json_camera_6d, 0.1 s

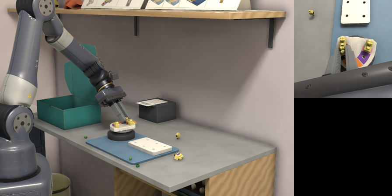R -81 72 1540, 53 83 -18, -55 17 -82, 13. Camera 480, 0 -98 -22
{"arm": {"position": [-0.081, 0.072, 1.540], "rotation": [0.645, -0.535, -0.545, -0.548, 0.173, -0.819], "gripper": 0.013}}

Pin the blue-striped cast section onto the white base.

{"arm": {"position": [-0.081, 0.077, 1.540], "rotation": [0.645, -0.535, -0.545, -0.549, 0.172, -0.818], "gripper": 0.003}}
